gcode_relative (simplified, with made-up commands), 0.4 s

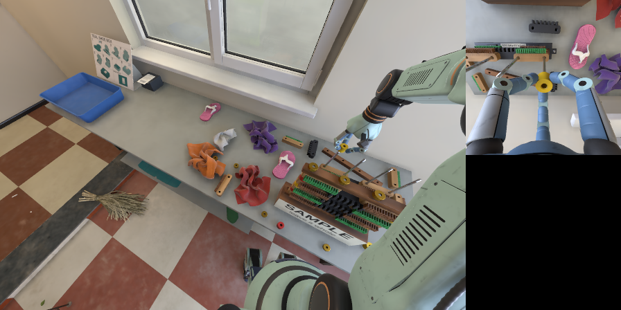R 464 -155 271, -3 0 -100, 77 64 -2, 23, tips 0 -18 146, 17 10 146, -18 10 146. Base. Camera 42 220 774, 54 8 -84, 14 -99 0

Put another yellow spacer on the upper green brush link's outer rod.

G91 G1 X-0.2 Y0.2 Z-19.8 A-1.7 B-0.2 C-0.3 S8.6
